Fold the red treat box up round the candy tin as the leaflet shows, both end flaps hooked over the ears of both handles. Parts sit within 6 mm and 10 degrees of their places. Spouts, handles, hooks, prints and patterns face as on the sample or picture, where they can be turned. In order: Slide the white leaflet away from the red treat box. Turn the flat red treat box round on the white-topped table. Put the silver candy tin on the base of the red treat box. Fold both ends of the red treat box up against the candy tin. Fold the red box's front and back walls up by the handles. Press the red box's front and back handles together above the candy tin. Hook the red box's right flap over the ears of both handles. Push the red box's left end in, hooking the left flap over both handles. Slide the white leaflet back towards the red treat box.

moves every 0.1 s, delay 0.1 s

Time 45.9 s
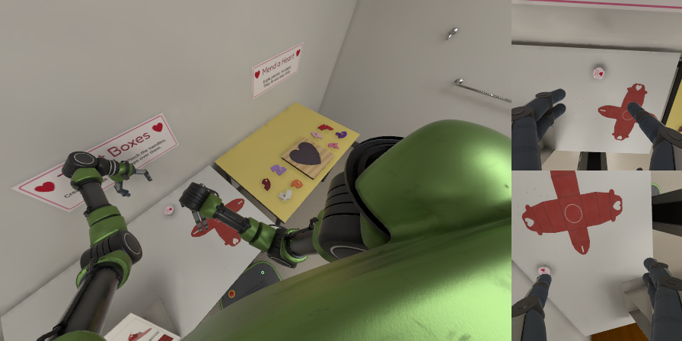C555 R439679313489598485554493416126t500425645i512574647m488574647e528652274 L367670344500600500572500569088t500553646i512448647m488448647e408625264

R518479553510507492500
R512486533
hold
hold
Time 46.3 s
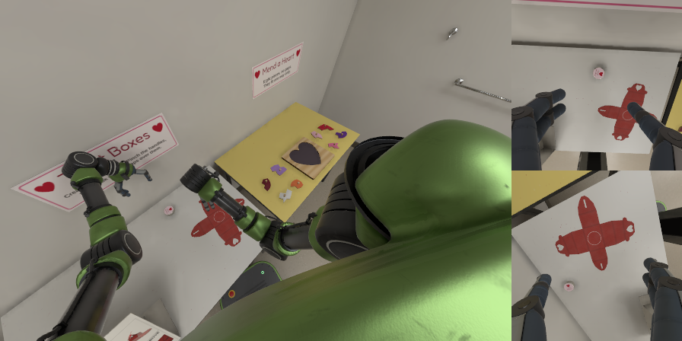C555 R446671335499600498546499411126t500425645i512574647m488574647e523651280 L367670344500600500572500569088t500553646i512448647m488448647e408625264

hold
R501499500
hold
hold
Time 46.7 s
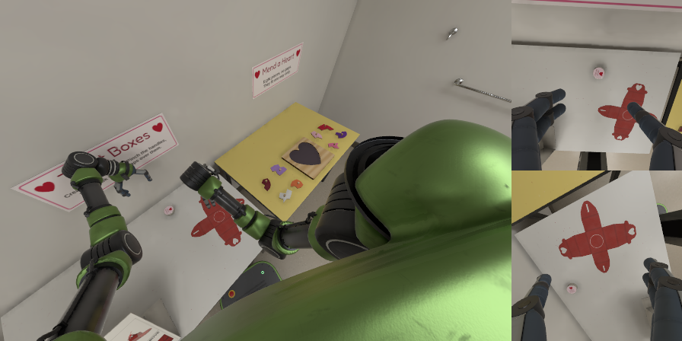C555 R447670337500600500546500411126t500425645i512574647m488574647e522650280 L367670344500600500572500569088t500553646i512448647m488448647e408625264

R501501499 L501500499
R501504499e499504501 L501503499e499503501
R501509499e499510501 L501509499e499508501
R501515499e498516501 L502515499e499515502
R501521499e499522501 L502521499e499520502
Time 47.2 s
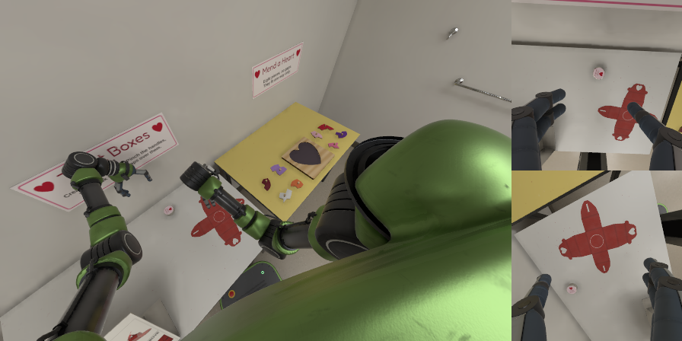C555 R447670337500600500546500411126t500425645i512574647m488574647e522651280 L367670344500600500572500569088t500553646i512448647m488448647e408626264

R501527500e500525500 L501527500e499524502
R501533500e501528500 L501532500e499526501
R501533500e501528500 L501532499e499527501
R502531499e500528500 L502530499e499527501
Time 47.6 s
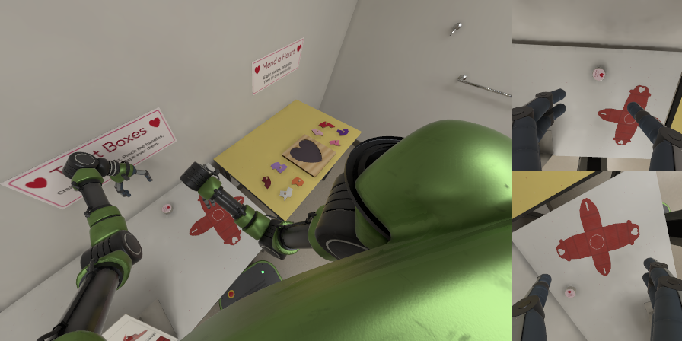C555 R446671337500600500546500411126t500425645i512574647m488574647e522650280 L367671344500600500572500569088t500553646i512448647m488448647e408625264

R501528499e499528500 L502528499e499526501
R501527499e499528501 L501527499e499526501
R501526499e498528501 L501526499e499526502
R501527500e498528501 L501527499e499526502
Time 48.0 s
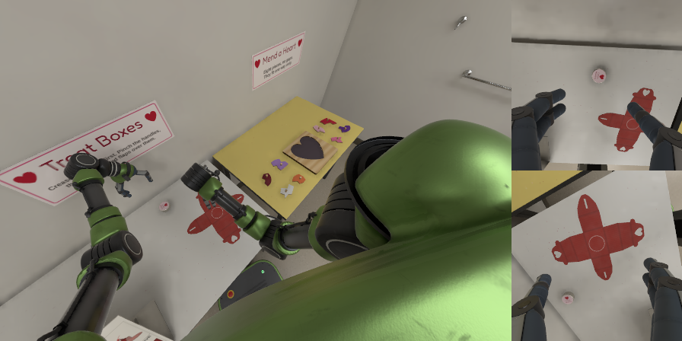C555 R447672337500600500546500411126t500425645i512574647m488574647e523651280 L367672344500600500572500569088t500553646i512448647m488448647e408625264

R501527500e499528501 L501527499e499526501
R501527500e499527501 L501527499e499526501
R501526499e499527501 L501526499e499526502
R501527499e499527501 L502526499e499526502
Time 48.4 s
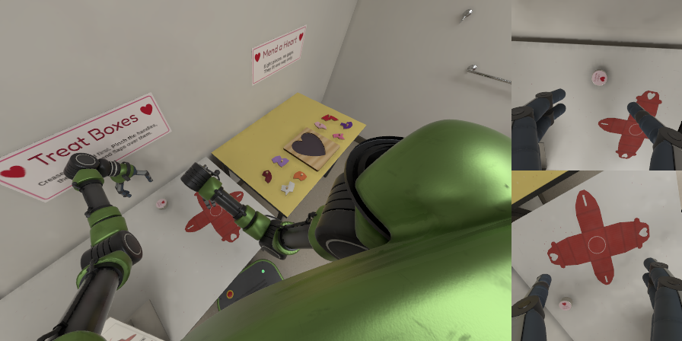C555 R447672337500600500546500411126t500425645i512574647m488574647e523650280 L367672344500600500572500569088t500553646i512448647m488448647e408625264

R501526499e499527501 L502525499e499526502
R501527499e499527501 L502526500e499526502
R501527499e499527501 L501527500e499526502
R501527499e499528501 L501527500e499526502
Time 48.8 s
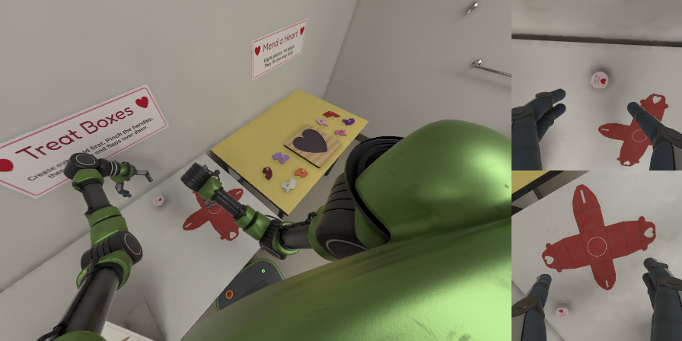C555 R446672337500600500546500411126t500425645i512574647m488574647e523652280 L367672344500600500572500569088t500553646i512448647m488448647e408626264

R501528500e499528501 L501528499e499527501
R501527500e499528501 L501526499e499527501
R501527500e499528501 L501527499e499527501
R501527499e499528501 L501527499e499526501
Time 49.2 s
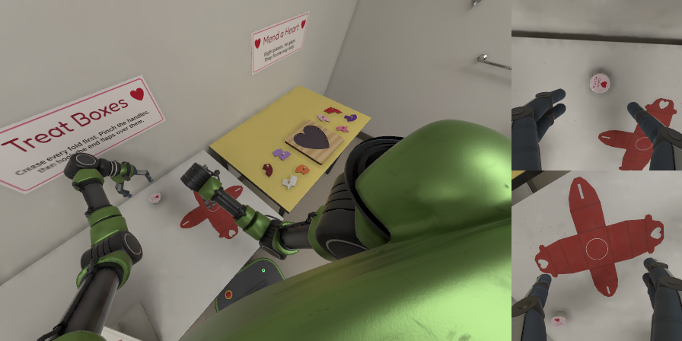C555 R446672337500600500546500411126t500425645i512574647m488574647e523652280 L367672344500600500572500569088t500553646i512448647m488448647e408626264

R501527499e499528501 L501527499e499526501
R501526499e499527501 L501525499e499526502
R501522500e498527502 L501522499e499525502
R501517500e497523502 L501516500e499522502
